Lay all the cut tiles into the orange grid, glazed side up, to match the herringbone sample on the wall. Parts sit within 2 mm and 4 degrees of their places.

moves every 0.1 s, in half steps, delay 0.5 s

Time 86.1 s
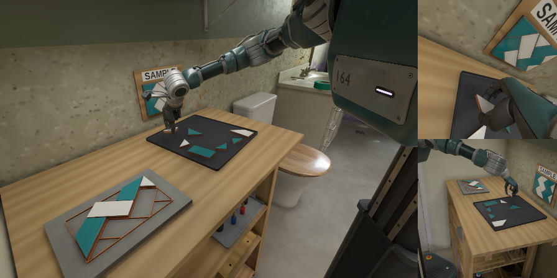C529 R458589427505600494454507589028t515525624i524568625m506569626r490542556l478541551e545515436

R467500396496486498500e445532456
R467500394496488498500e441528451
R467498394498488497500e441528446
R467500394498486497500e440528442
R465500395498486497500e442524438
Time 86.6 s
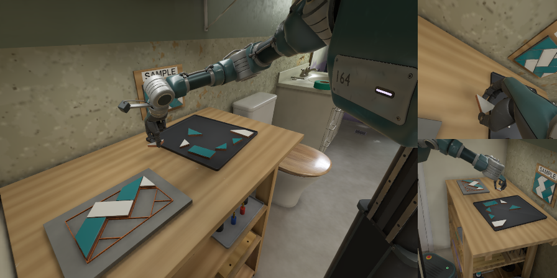C529 R449589400508599492444511582028t515525624i524568625m506569626r490542556l478541551e531527427

R465500395498488497500e444520434
R467500396496488498500e446516430
R470504404499488498500e452512436
R476508417499490498500
R482514437499492498500
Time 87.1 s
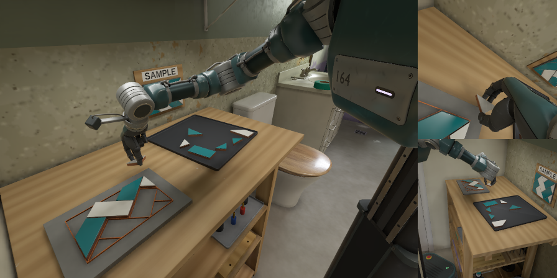C529 R440589373512599491435515574028t515525624i524568625m506569626r490542556l478541551e516535414

R489516456497494500500
R494512477
hold
Rt500511498m500494498r500501499l500501500
hold
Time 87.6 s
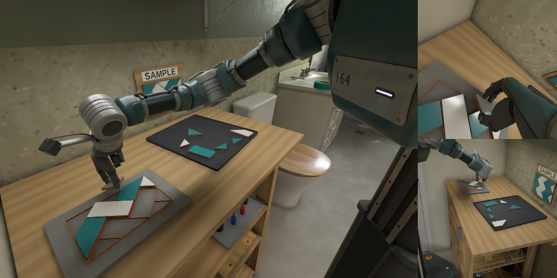C529 R431591349516598491428518567028t515525624i524568625m506569626r490542556l478541551e503539397

hold
hold
hold
hold
R502500499
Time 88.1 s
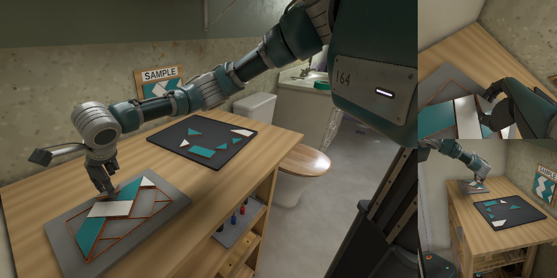C529 R430593345516598490427519566028t515525624i524568625m506569625r490542556l478542551e501540392

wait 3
R502500499503502500500
R502504499507504503500
R503508498507504503500t502511497
R503510498
R502512499
R502512499
R503510498
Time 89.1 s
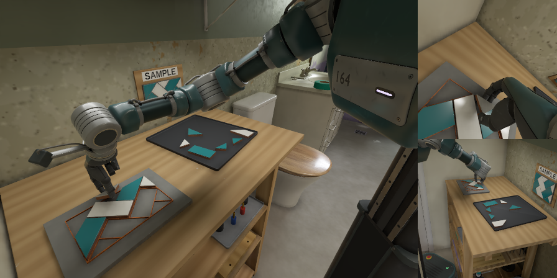C529 R430593345516598491428518567028t515525625i524568625m506569625r490543556l478542551e501540392

R503508498
R500506497
R498502497
R497502500496500501500
R498502501490502500500
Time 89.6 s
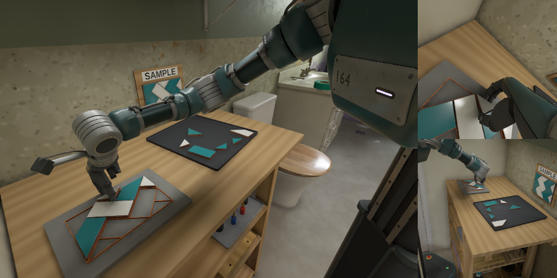C529 R430596345515599493428515568028t516525624i524568625m506569625r490543556l478542551e501541391

R501502502490502500500
R503502500
R502500499498500501500
hold
Rt501511498i499495499
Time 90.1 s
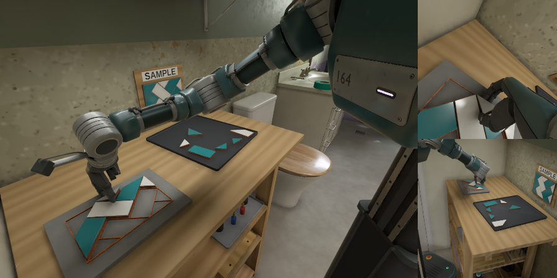C529 R429597345515598491428517568028t515525624i524568625m506569625r490543556l478542551e501542390

Rt501505499i499498499m500497499
Rt500499500i500501500m500501500
R502498499
Rt500498500i500502500m500502500
Rt500498500i500502500m500502500
R502496499t500497500i500503500m500503500
R502490499t500498500i500503500m500503500r500499502l500499501
R500484500l500500503
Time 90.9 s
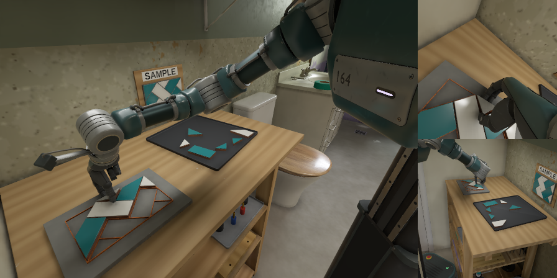C529 R429598346515598487429520567029t515524624i523568625m506569625r490543556l478542551e502542392

R498478501r500499505l500499504
R497470502r500499504l501498506
R498472501r500499507
Rl501499502
R502496499r500499504l500500502
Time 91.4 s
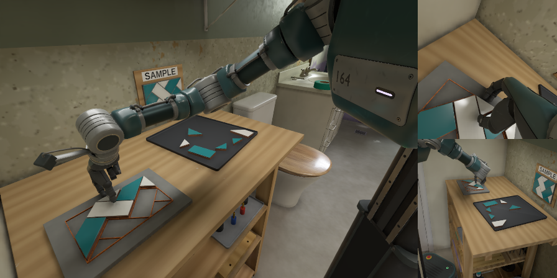C529 R429597346515598487429520567036t515521624i524572625m506573625r490542556l478542551e502542392

Rr500500502
hold
Rl501500501e504508495
Re515528482
R503500498e523544470
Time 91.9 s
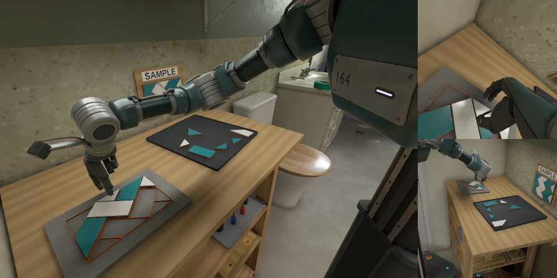C529 R428591346515598487429519568038t515521624i524573625m506574625r490540564l478539558e501540393

Re527550462
R503500498e526548457
Re524546454
R503502498e523544450
Re524540447
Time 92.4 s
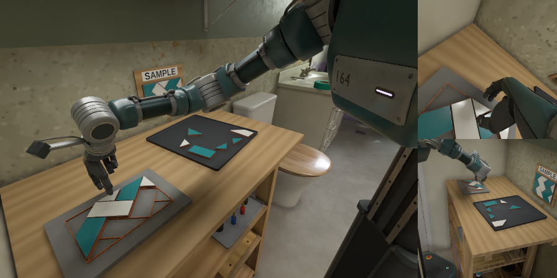C529 R428591346515598487429520567038t515521624i524573625m506574625r490540566l479539559e502542391

Re520530452
hold
hold
hold
hold
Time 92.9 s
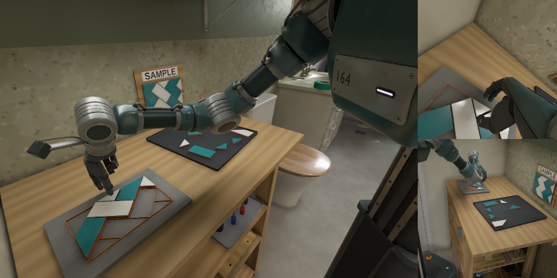C529 R428591346515598487429520568038t515521624i524573625m506574625r490540566l479539559e509555380

hold
R517492510
R534488525
R555488544501500502500
R569490554504500502500
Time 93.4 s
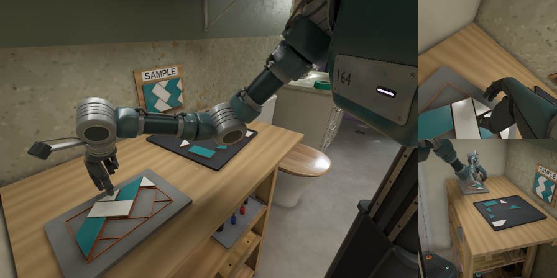C529 R428592346514598487429519568038t515521624i524573625m506574625r490540566l479539559e512559374

R578494563505500504500
R582498565
R584498568502500503500
R584498568504500502500
R583498566505502504500
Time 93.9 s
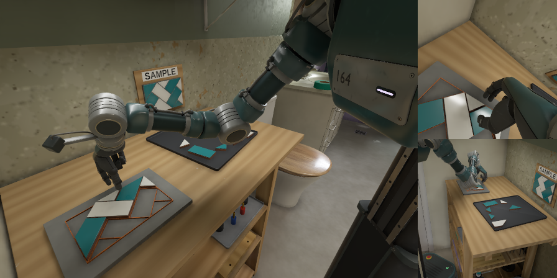C529 R434590351514598487429519568038t515521624i524573625m506574625r490540566l479539559e517560379

R583500566
R583500566504500502500
R584498568504500502500e599460565
R583498566505502504500e602452563
R583498566
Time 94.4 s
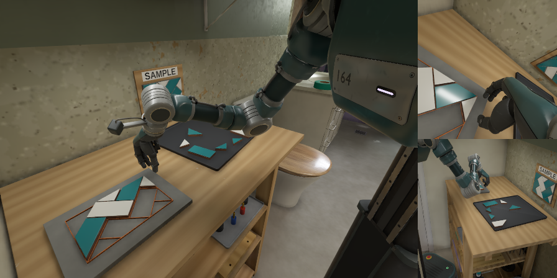C529 R455589369510599490428514568038t515521624i524573625m506574625r490540566l479539559e538563396

R583498566502500503500
R584498568503500505500
R586500567505500504500
R585500565504502502500
R583500566504502502500
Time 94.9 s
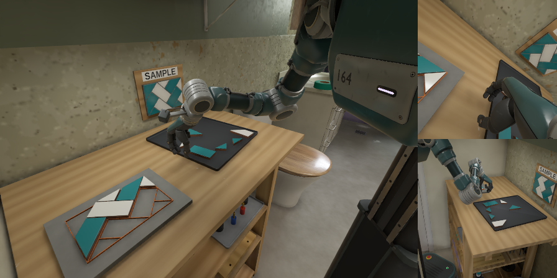C529 R476589387507600493429510570038t515521624i524573625m506574625r490540566l479539559e563555412

R584500568504502502500
R584500568504500502500e612466441
R583502566504500502500e602496412
R577506561505502504500e584510404
R568512552e561510416
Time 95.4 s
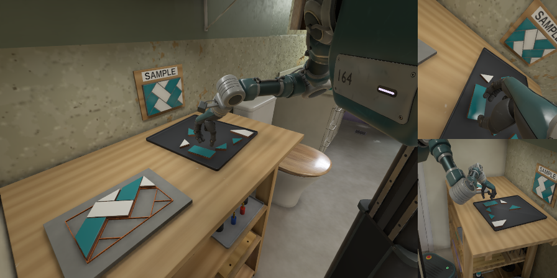C529 R498589405504600496429506570038t515521624i524573625m506574625r490540566l479539559e592538419

R550518540503502500500e536516433
R534522528503500500500e519520450
R514516512e508516473
Re500508490
hold
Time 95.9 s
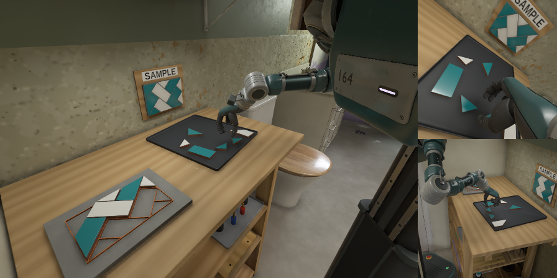C529 R519589423501600498429502571038t515521624i524573625m506574625r490540566l479539559e619531403

hold
hold
hold
R498500497
R495500496
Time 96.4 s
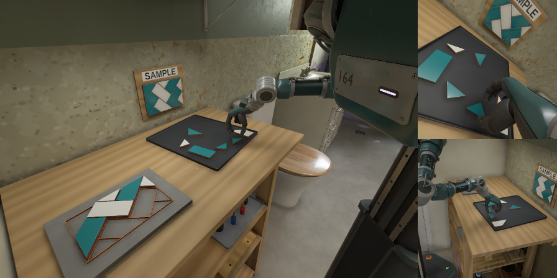C529 R527593430500600500429500571038t515521624i524573625m506574625r490540566l479539559e624535391

hold
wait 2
R502518499t500502500i500499500m500499500e497518485
R504536499498502501500t500506499i500497499m500497499r500500499l500500499e493534469
R503538498t500501500i500499500m500499500r499500500l500499500e492530471
R500528497t500505499i500497499m500497499r500500499l500500499e492516486
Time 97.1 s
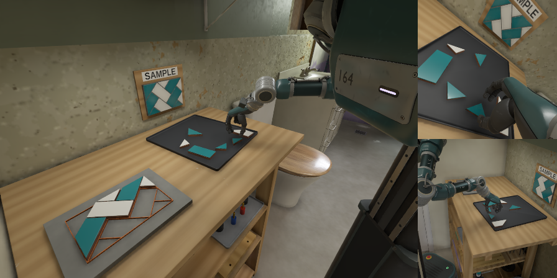C529 R526593429500600500429500571038t515521624i524573625m506574625r490540566l479539559e624535391

R499518498t500499500i500501500m500499500r500500501l500500501
R499512498t500504500i500498500m500498500r500500499l500500499
Rt500497501i500501501m500501501r500500501l500500501
Rt500498501
Rm500501500
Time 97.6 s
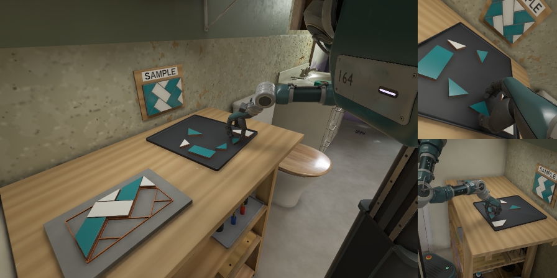C529 R527599429500600499430500571032t515524624i524571625m506572625r490540566l479539559e623540387

hold
hold
hold
Rt500506500i500495500m500495500
hold
